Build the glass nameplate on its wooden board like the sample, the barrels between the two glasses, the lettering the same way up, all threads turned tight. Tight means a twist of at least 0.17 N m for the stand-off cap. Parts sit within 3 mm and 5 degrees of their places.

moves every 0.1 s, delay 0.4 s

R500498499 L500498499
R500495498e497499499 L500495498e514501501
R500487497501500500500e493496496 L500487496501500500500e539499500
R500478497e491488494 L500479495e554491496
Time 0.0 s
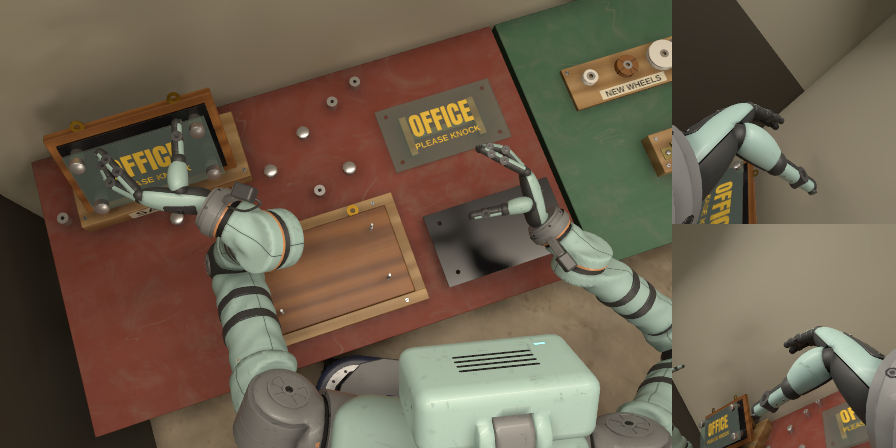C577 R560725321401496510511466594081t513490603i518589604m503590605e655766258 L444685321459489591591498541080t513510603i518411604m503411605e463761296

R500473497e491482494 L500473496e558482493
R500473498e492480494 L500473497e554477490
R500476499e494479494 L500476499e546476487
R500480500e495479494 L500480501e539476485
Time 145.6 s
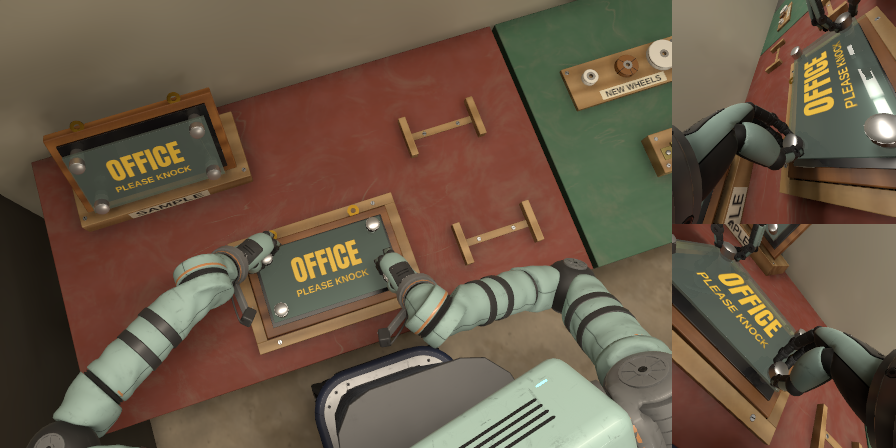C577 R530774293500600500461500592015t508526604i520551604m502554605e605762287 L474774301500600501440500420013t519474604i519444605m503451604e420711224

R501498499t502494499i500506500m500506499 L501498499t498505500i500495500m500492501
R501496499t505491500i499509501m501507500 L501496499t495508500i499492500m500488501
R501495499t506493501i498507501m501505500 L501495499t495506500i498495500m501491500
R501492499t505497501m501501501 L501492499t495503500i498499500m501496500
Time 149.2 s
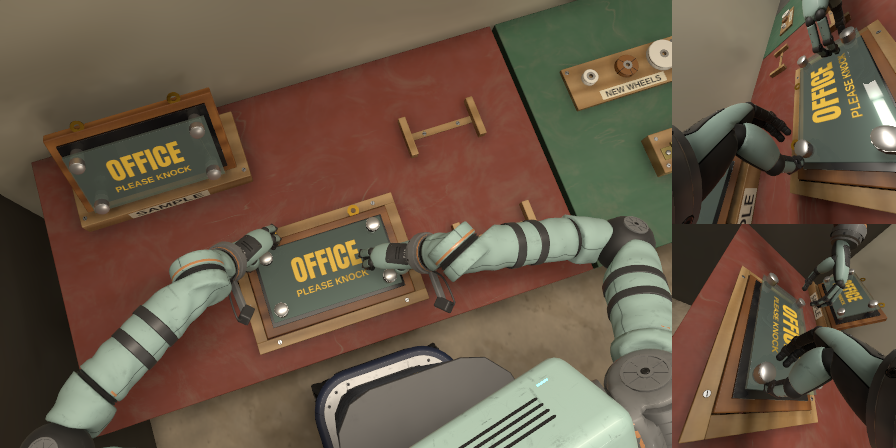C577 R527774298500600500402500519032t511516605i518560605m503560606e622745302 L475767301500600500439500420033t513484604i518438606m504438605e419707224

R527498481t512511500
R520498499t504504500
R506499518t499499500
R507500527m500495498
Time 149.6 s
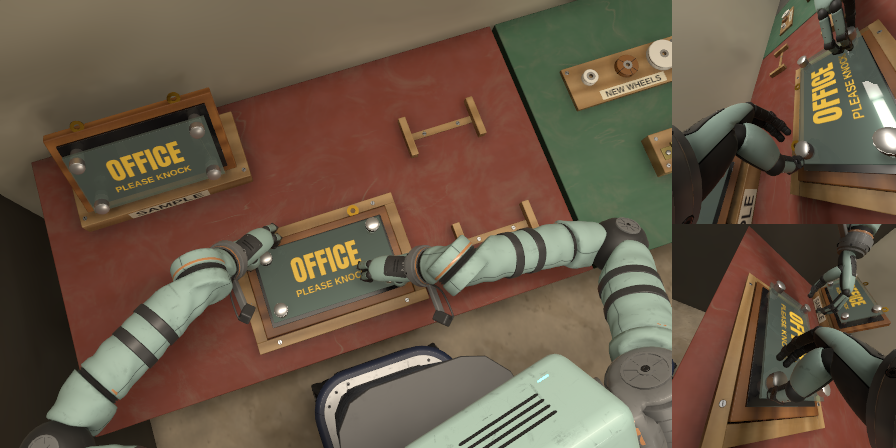C577 R527774291500600500402500519034t508513605i518560605m503560606e620747301 L475767301500600500439500421033t513484604i518438606m504438605e419707224

R511500528m499492498
R493499519t499499500m499490497e491500504
R473499507i497489499m500497499
R480498493i499496499m500501500
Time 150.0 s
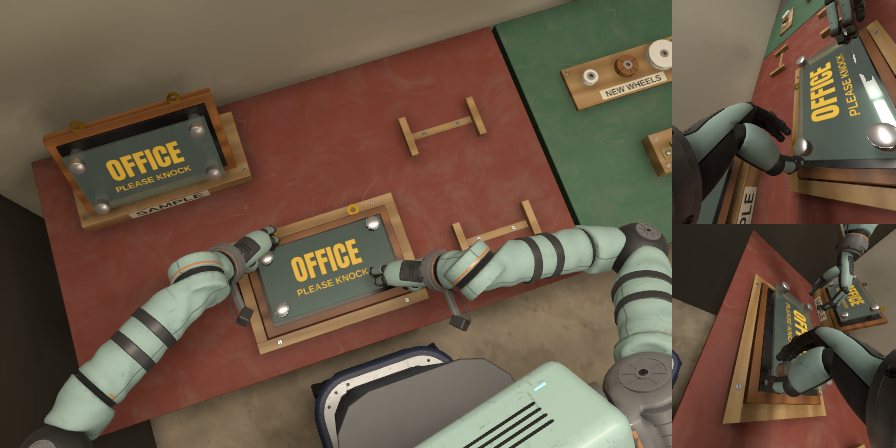C577 R533773292500600500402500519031t514520604i518560605m504567607e627746299 L474767300500600501439500420033t513484604i518438606m504438605e419707224

R496498483i500499500m500502501
R496498480
R494498480t506503500
R510498478t512506501
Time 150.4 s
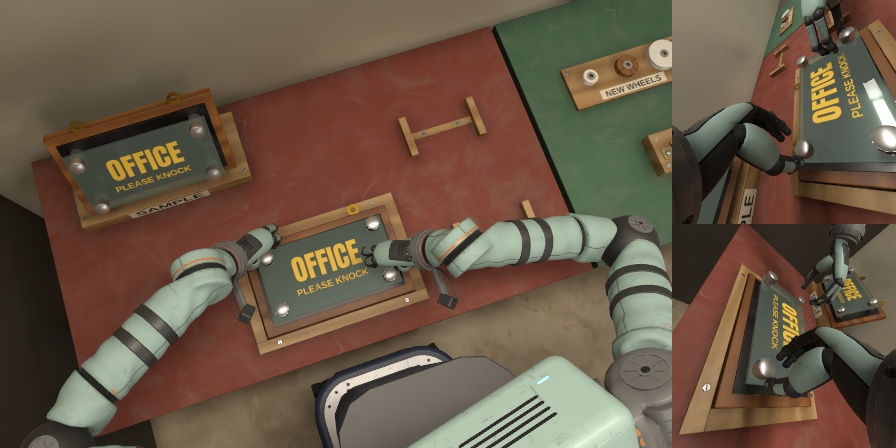C577 R528774298500600500402501519028t512518604i517559605m503558604e623745302 L475767301500600500439500421033t513484604i518438606m504438605e419707224

R528498482t510511500
R521499500t502504500
R506499518t499500500
R507499526t498499500m499495499
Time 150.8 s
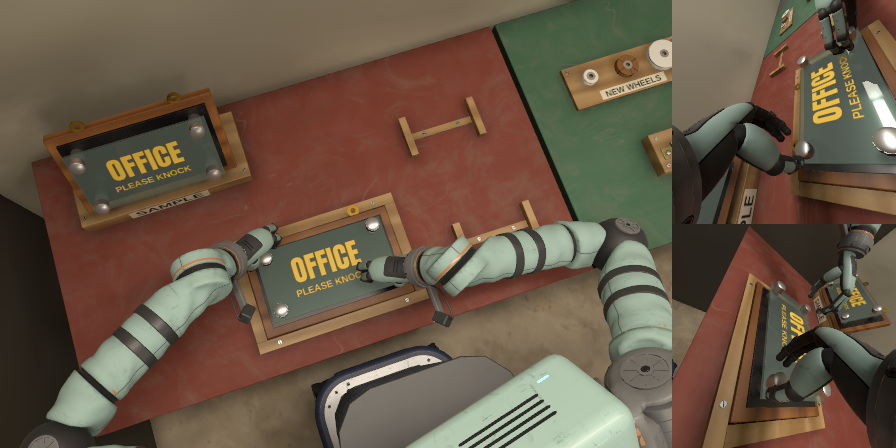C577 R527774291500600500402500519033t510514605i518559605m503560605e620747301 L475767301500600500439500421033t513484604i518438606m504438605e419707224

R511500528m499492498
R493500520m499489498
R474499508i497490499m500497499
R480498494i499496499
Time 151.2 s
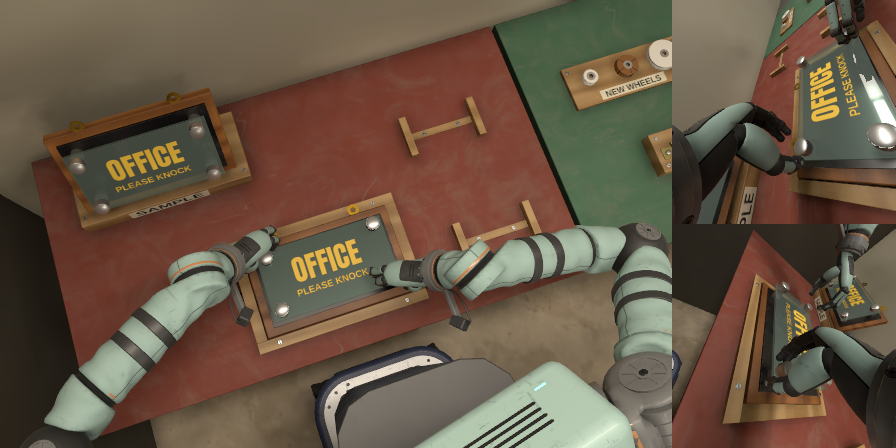C577 R533773292500600500402500519031t514520605i518560605m505567607e627746299 L474767300500600501439500420033t513484604i518438606m504438605e419707224

R496498483i500499500m500502501
R496498479i500501500
R493498480t505503500
R510498479t512507500i500501500e507507492
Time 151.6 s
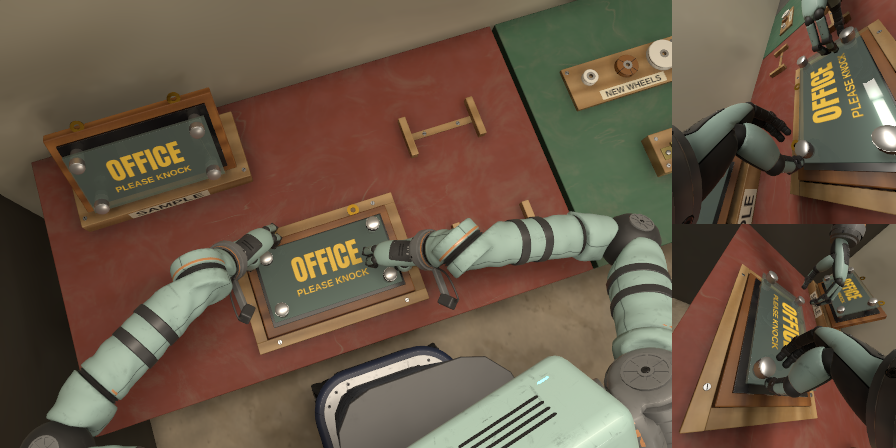C577 R528774298500600500402500519028t512518605i517559605m503558605e623744302 L475767301500600500439500421033t513484604i518438606m504438605e419707224

R528498482t509511499
R521499500t502503499
R506499519t499500500m500499499
R507499527m499496498
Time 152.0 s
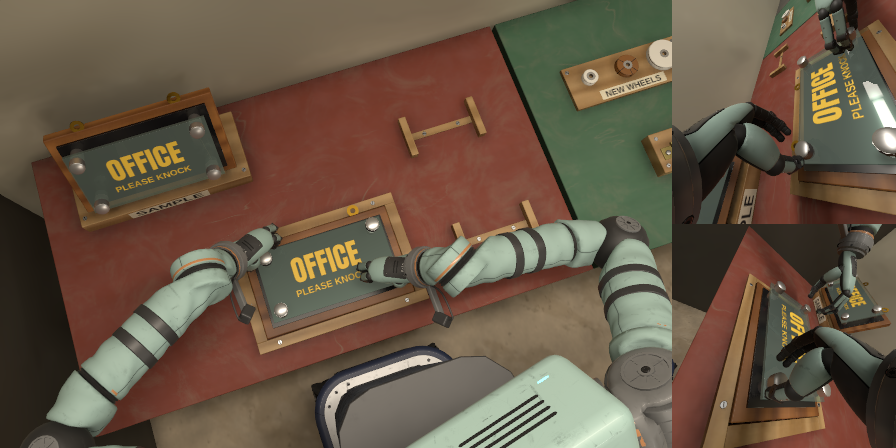C577 R527774290500600500402500519033t510514605i517560605m503560606e620746302 L475767301500600500439500421033t513484604i518438606m504438605e419707224

R511500528m498492498
R493500520t499499500m499489497
R474499507i498489499m500497499
R484498492i500496499m500500501
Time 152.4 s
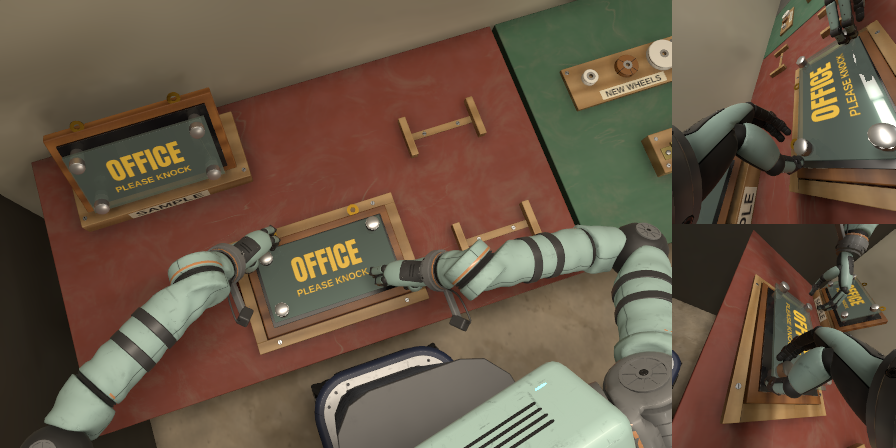C577 R533773292500600500402500519031t514520604i518561605m505567607e627745299 L474767300500600501439500420033t513484604i518438606m504438605e419707224

R505498483i500499500m500502501
R510498486i500501500
R505498494t502502500
hold
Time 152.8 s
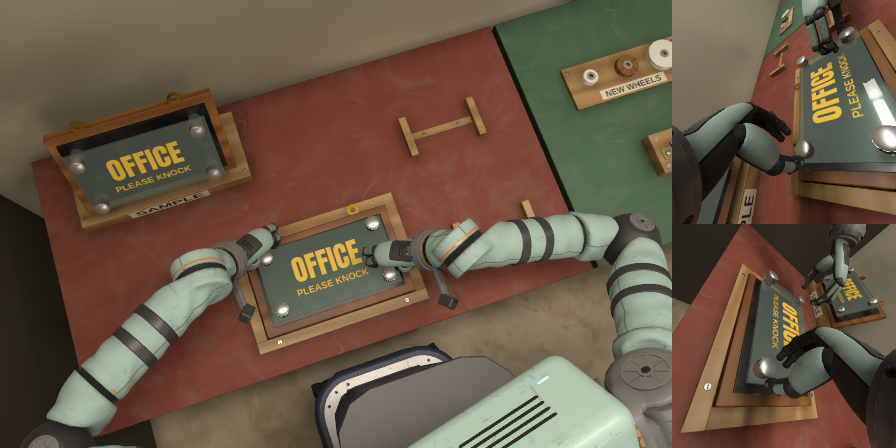C577 R528774298500600500402500519028t512518604i517559605m503558604e624744302 L475767301500600500439500421033t513484604i518438606m504438605e419707224

hold
hold
hold
R501499500t500504500i500496500m500495500
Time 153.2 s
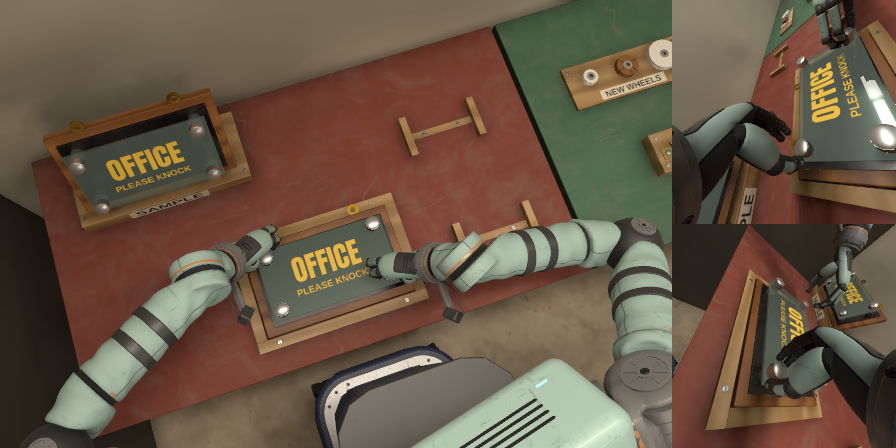C577 R531774293500600500402500520028t513519604i518559605m503560605e625745301 L475767301500600500439500420033t513484604i518438606m504438605e419707224

hold
R501499500t500504500i500496500m500495500
Rt500504500i500496500m500495500
Rt500501500i500501500m500495500
Rt500499500i500499500m500499500
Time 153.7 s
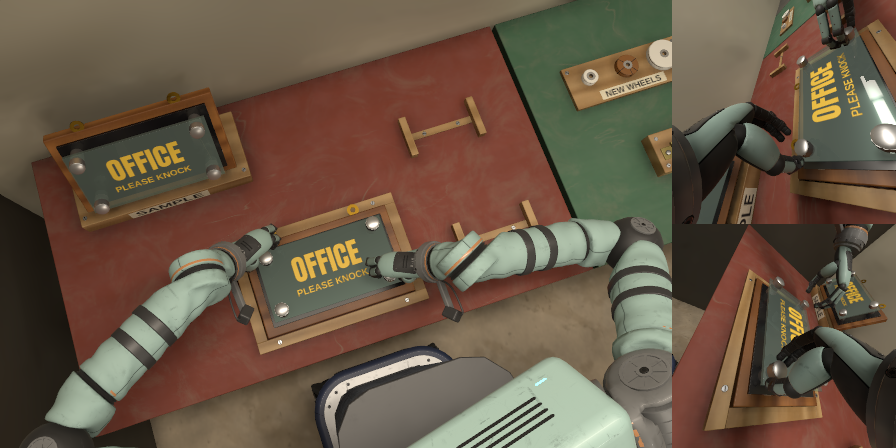C577 R531774294500600500402500519026t513520604i518559605m503559605e625745301 L474767301500600500439500421033t513484604i518438606m504438605e419707224

Rt501512497i500492498m500497498
Rt502524491i499484495m501493496
R501499499500504500500
R501498499500509500500t502523492i499485495m500492497
R501498499500511500500t503522492
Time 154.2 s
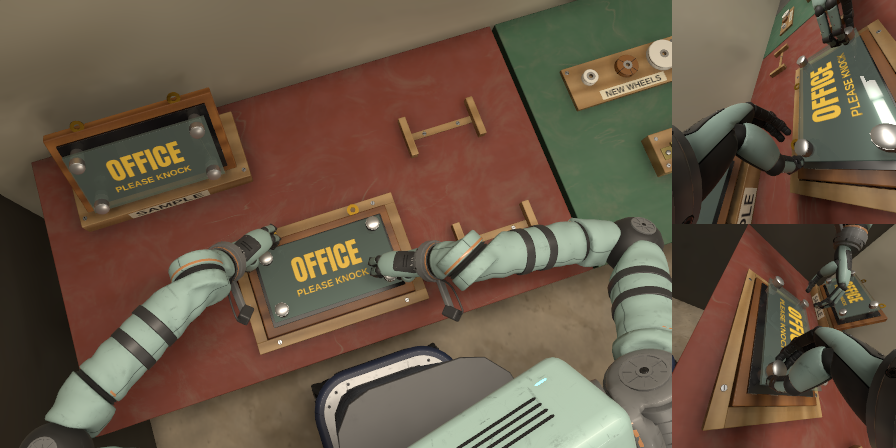C577 R531774294500600500402500519020t513522604i518556605m503553606e625745301 L474767301500600500439500420033t513484604i518438606m504438605e419707224

R501498500500511500500t504523491i500484494m500491497
R501498500500511500500t505525490i500483494m501490496
R501499499500511500500t506528488i499481493m501490496
R501499499500511500500t507530486i498480492m501489495
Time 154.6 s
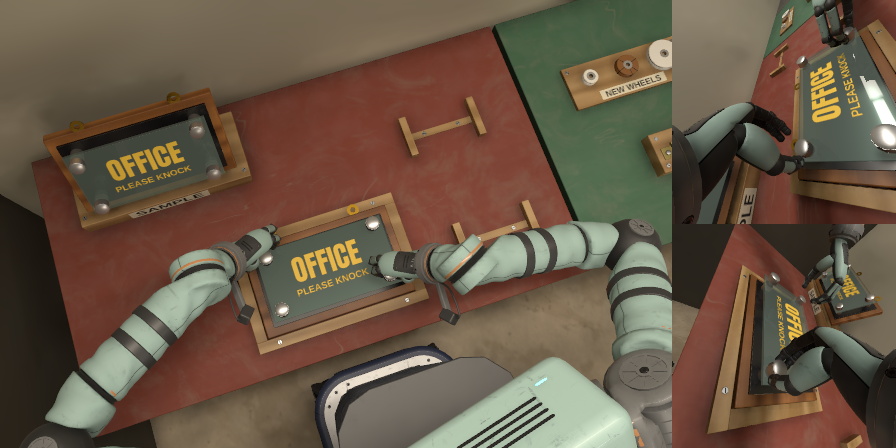C577 R531774294500600500404500528016t511525604i517555605m503553605e624745300 L475767301500600500439500421033t513484604i518438606m504438605e419707224

R501498499501511500500
R501498500501511500500t509530486
R501499500500510500500
R501498500500507500500t512530486m500488495
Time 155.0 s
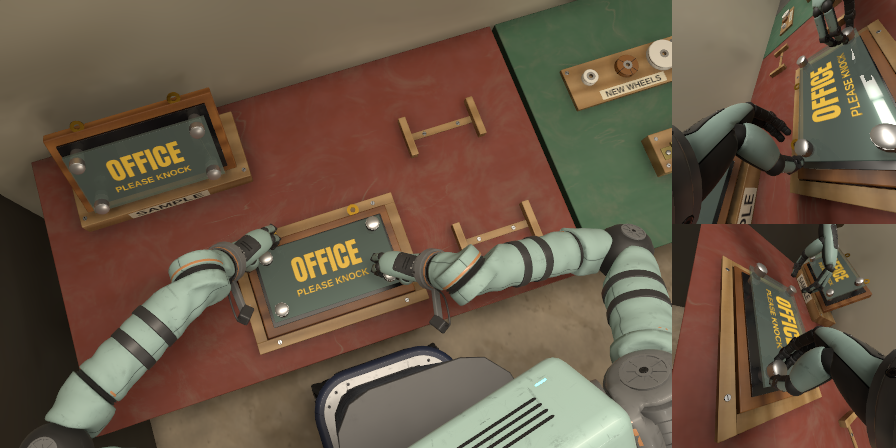C577 R531774294500600499410501544015t509526604i519554605m503553605e623748299 L474767301500600500439500420033t513484604i518438606m504438605e419707224

hold
Rt514531485
hold
R502499500500501500500
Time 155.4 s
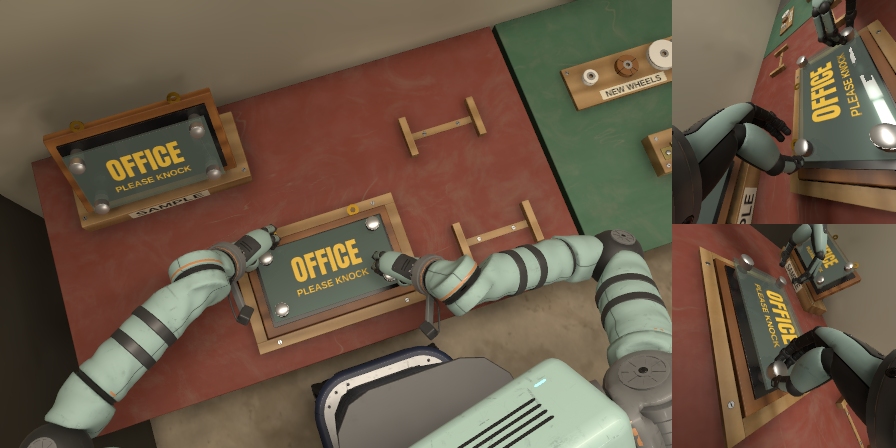C577 R530774294500600500417500556015t507526604i518553605m504553605e620751297 L474767301500600500439500420033t513484604i518438606m504438605e419707224

R501499499500505500500
R501498499500510500500t515531485
R500498499500513500500
R500499499500513500500
R500499498500513500500
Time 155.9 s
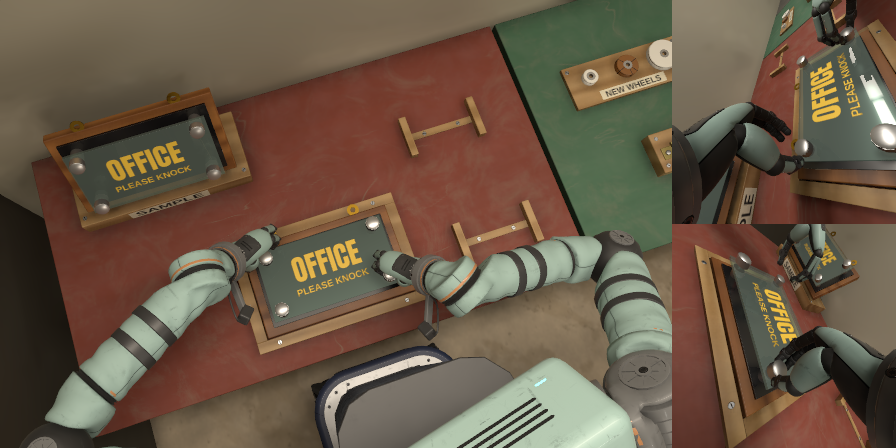C577 R531774294500600500419500558015t508526604i518553605m503553605e620751297 L474767301500600500439500421033t513484604i518438606m504438605e419707224

R499498498500513500500t517531484i498480491m501491496
R499498497500512500500
R497498497500512500500m501497498
R496498497500513500500 L499499498500500500500
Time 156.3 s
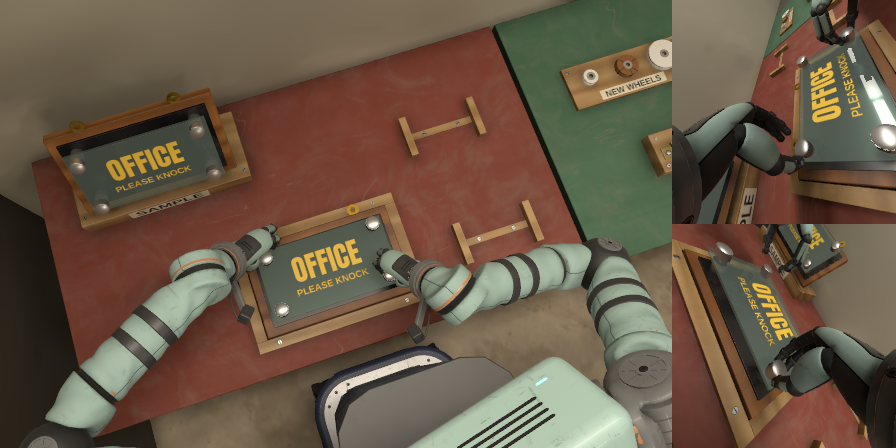C577 R531774294500600500430500572014t507526603i518554605m503551605e616754295 L475767301500600500439500421033t513484604i518438606m504438605e419707224

R494498496500513500500t506527487m501498499
R493498496500512500500
R493498496500511500500
R494497496499507500500t510525488i504480492m500496499
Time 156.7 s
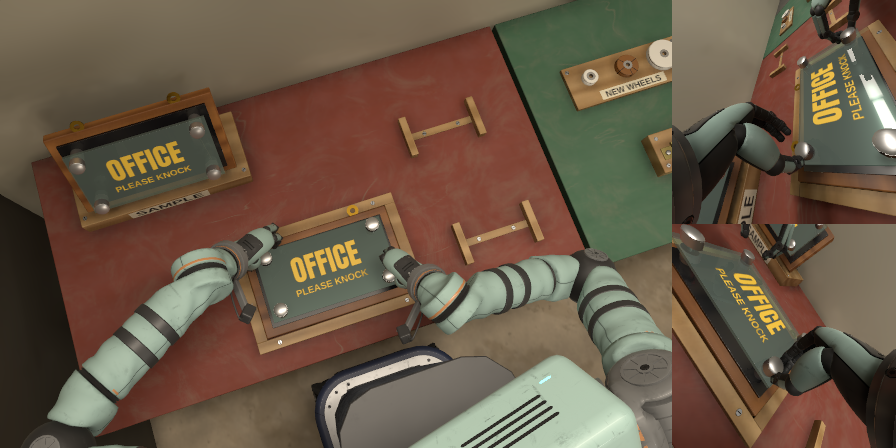C577 R532774295500600500445500584007t510529603i513552604m504545602e612759290 L475767301500600500439500421033t513484604i518438606m504438605e419707224

R494497495
hold
R494498495500499500500t512524489i503480492m500495499
hold
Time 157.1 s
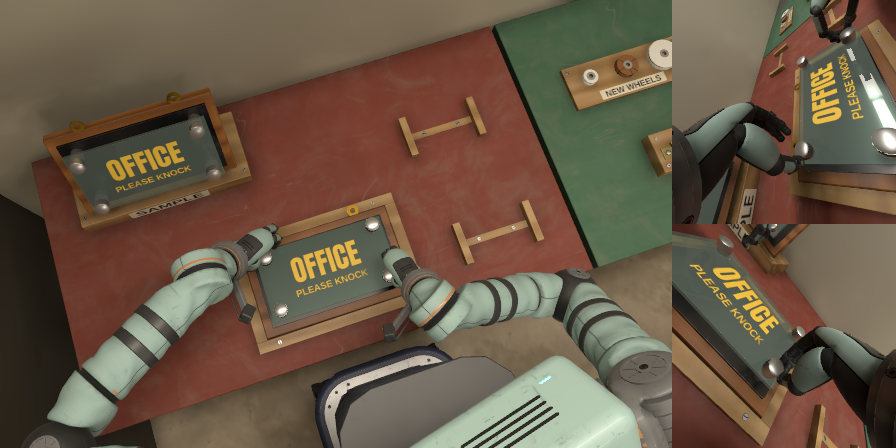C577 R531774295500600500461500592001t504534601i513551604m504544601e606765283 L475767301500600500439500420033t513484604i518438606m504438605e419707224

R495498495t512522490
R498498495t510508497i497487495m501497498
R504499496t507485506i496502500m500505499
R504499496500500500500t505473507i498513501m500512500
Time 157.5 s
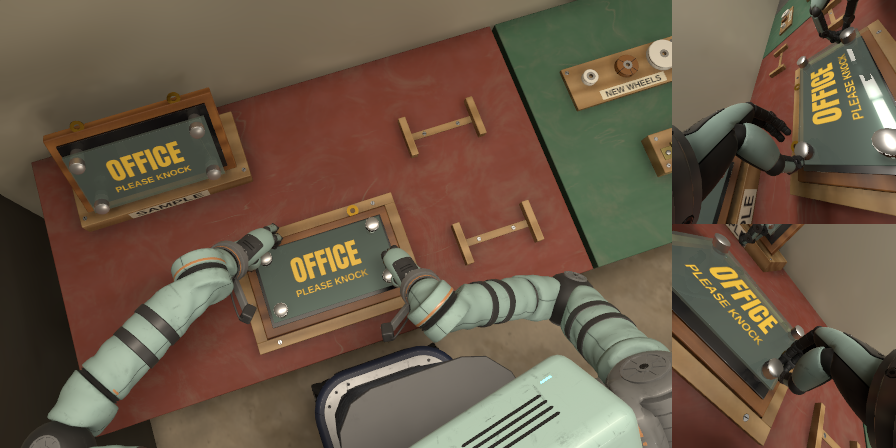C577 R531774295500600500462500593000t504538600i517550605m503545603e605765282 L475767301499600500439500421033t513484604i518438606m504438605e419707224

Rt505468508i500515501m500512500
Rt504464507i499514500
Rt508465505i499506500
R499498498t508482500
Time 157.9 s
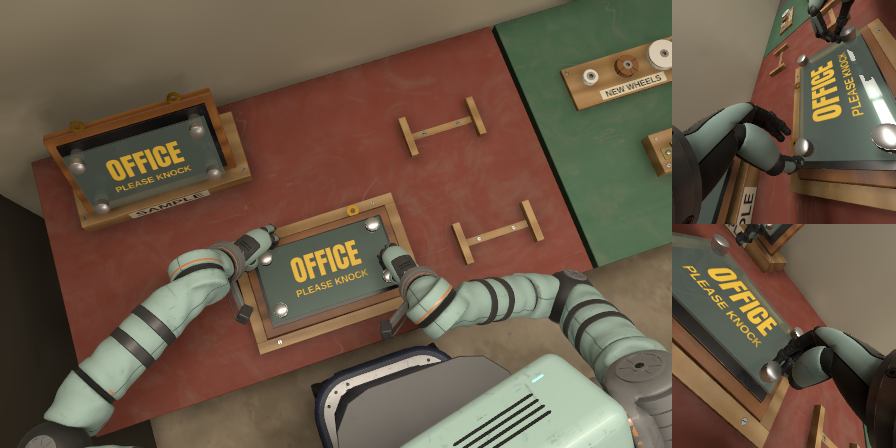C577 R531774296500600500462500592000t507545597i519549605m503552605e605765282 L474768301500600500439500420033t513484604i518438606m504438605e419707224

R500495500t502501500
R501492500t499509500
R502490499500499500500e495500500
R501492499500496500500
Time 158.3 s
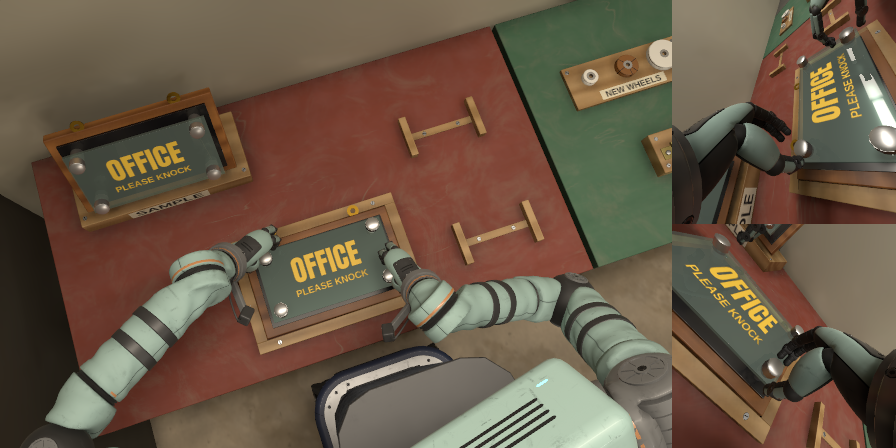C577 R531774295500600500462500592041t512509605i518563605m503562605e605765281 L474767301500600500439500420033t513484604i518438606m504438605e419707224

R501496499500493500500t500503500
R501497499500489500500
R501497499500486500500t500501500
R501497499500485501500
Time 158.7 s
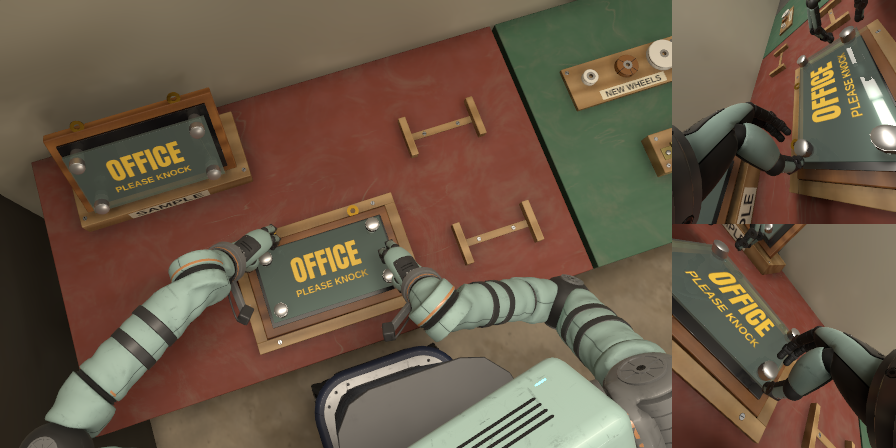C577 R531771295500600500461500592036t513514604i518563605m503563605e604766281 L474767301500600500439500421033t513484604i518438606m504438605e419707224

R500497499499484501500
R500496499500483500500
R501496499500483500500
R501497499500483500500
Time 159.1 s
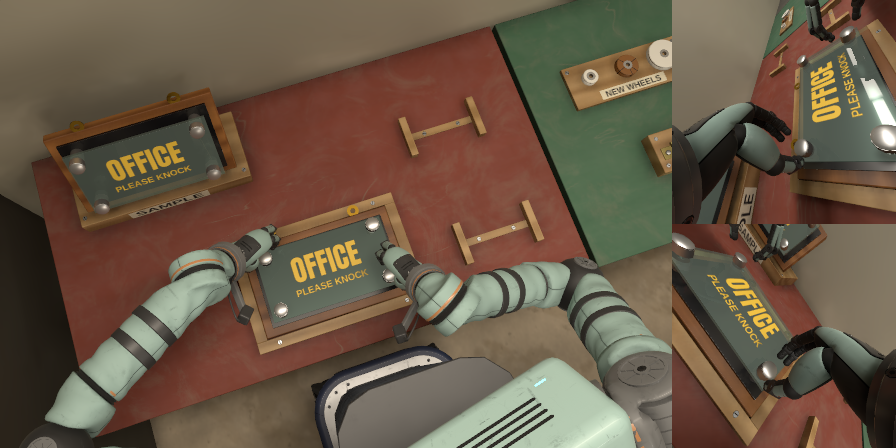C577 R531770295501600500445500583034t513516604i518563605m504563605e608761287 L474767301500600500439500420033t513484604i518438606m504438605e419707224

R500497499500482501500
R500497499499483501500
R501497499499483500500
R501497499500483500500
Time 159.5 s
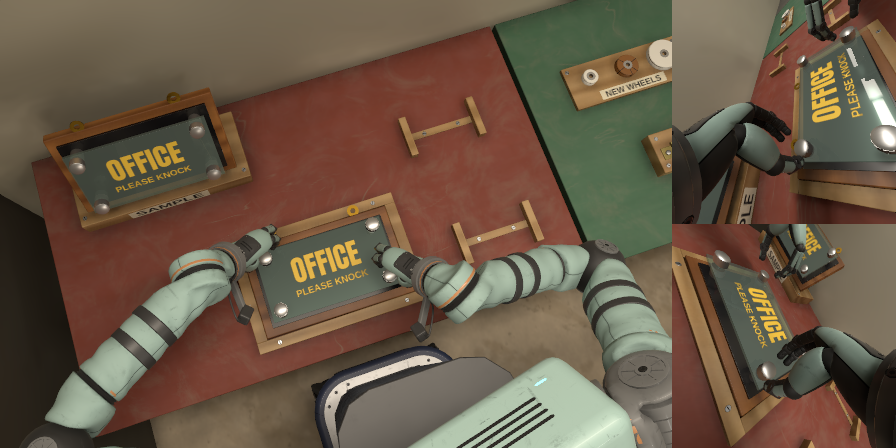C577 R531769294501600500425500566034t513516604i518563605m504563605e614755294 L474767301500600500439500421033t513484604i518438606m504438605e419707224

R501497499500484500500
R500497499500485500500
R500498499500487500500
R501498499500490500500
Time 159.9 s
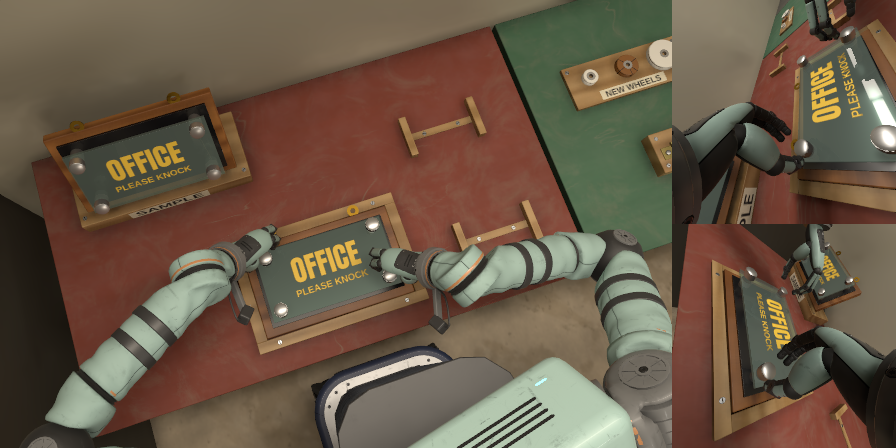C577 R531769294500600500410500544034t513516604i518563605m504563605e620751297 L474767301500600500439500420033t513484604i518438606m504438605e419707224

R501498499500494501500
R501498499500497501500
R501499499
hold
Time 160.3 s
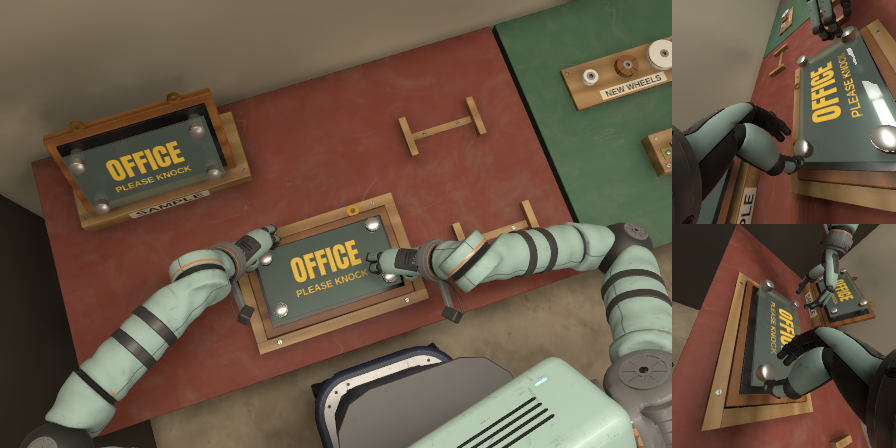C577 R531768294501600500403500523034t513516604i518563605m504563605e622748299 L474767301500600500439500420033t513484604i518438606m504438605e419707224

hold
R500503498t500502500i500498500m500497500
R500508498500500499500t500504500m500498500
R500510498t501514497i499492499m500495499
R499510500500501500500t500502500i500499500m500499500
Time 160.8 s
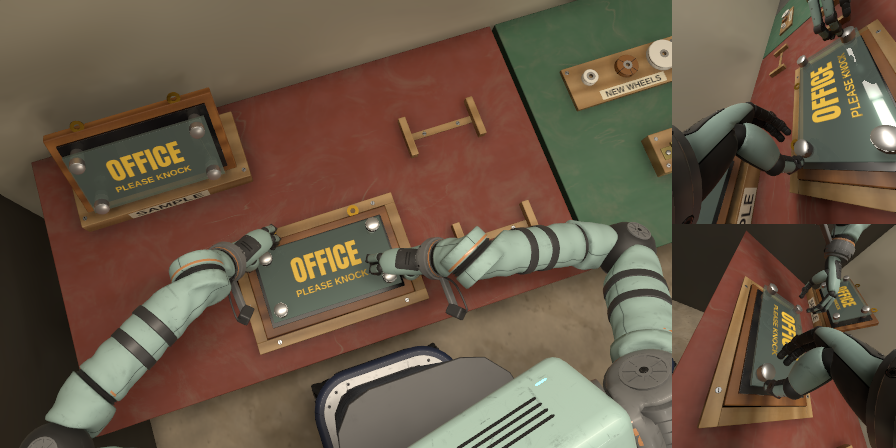C577 R531768294500600500402500519034t513516604i518563605m504563605e623747300 L474767301500600500439500420033t513484604i518438606m504438605e419707224

R492506508t501511498i500493499m500495499
R486502514t499495501i500502501m500501500
R492500504
R499499489
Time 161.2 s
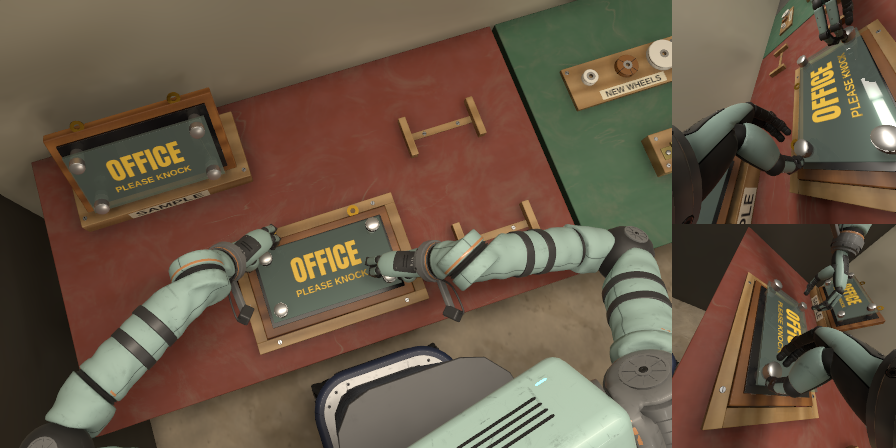C577 R530772294501600500402501519022t513523604i517558605m504559605e623749298 L474767301500600500439500420033t513484604i518438606m504438605e419707224

R496498482t502505499
R493498480
R510498480t505510500
R528498483t504509499
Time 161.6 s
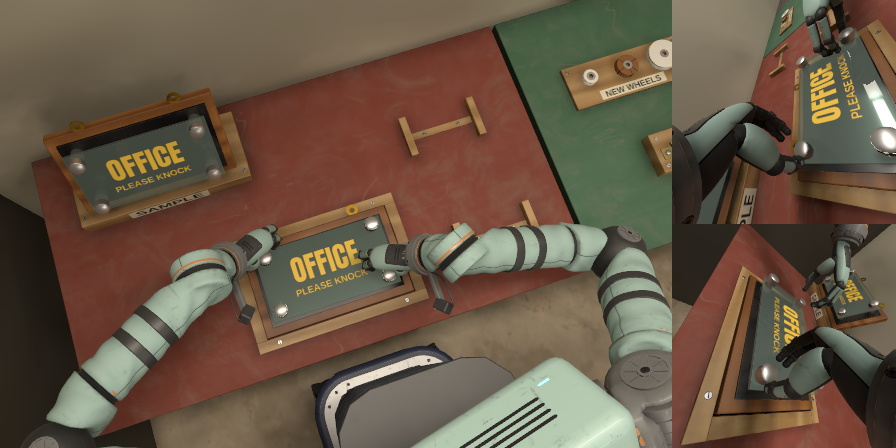C577 R527774296501600500402501520032t510515605i518559605m504559605e620749299 L475767301500600500439500421033t513484604i518438606m504438605e420707224

R522499500t501502500
R507499518
R507499527
R510499528t499498500m498492499
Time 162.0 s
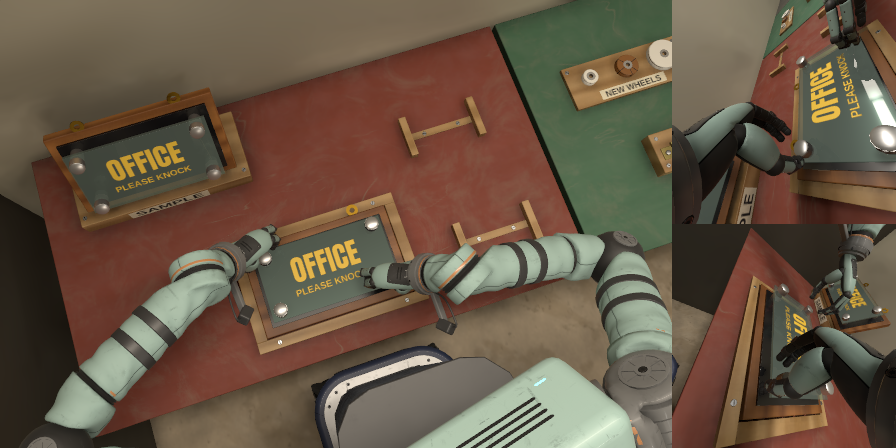C577 R530774288500600500402500520028t513519604i517559606m504560605e620751297 L474767301500600500439500421033t513484604i518438606m504438605e419707224

R493500520t499499500m499490498
R473500508i498490498m499496499
R479498493i500496499m499500500
R496497483e493507496
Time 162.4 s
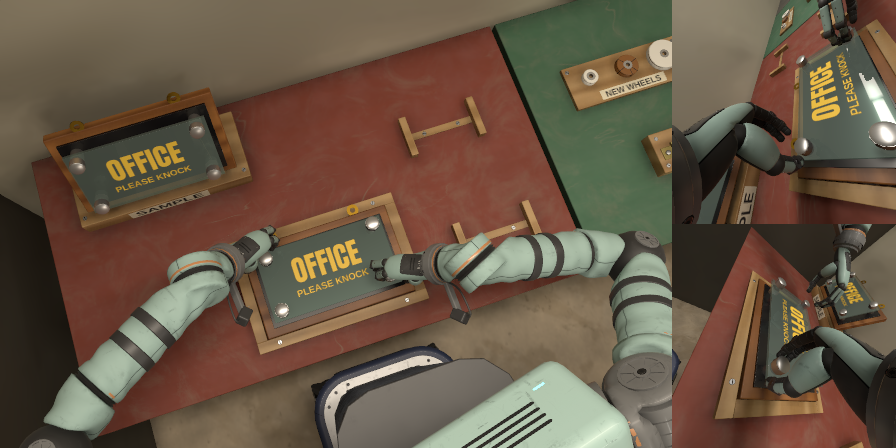C577 R534773294500600500402500519033t514520604i519567606m504565606e627749297 L474767301500600500439500420033t513484604i518438606m504438605e419707224

R496498480i500501500
R493498481t507504500
R510498478t513507501
R527498480t513512500m501500500
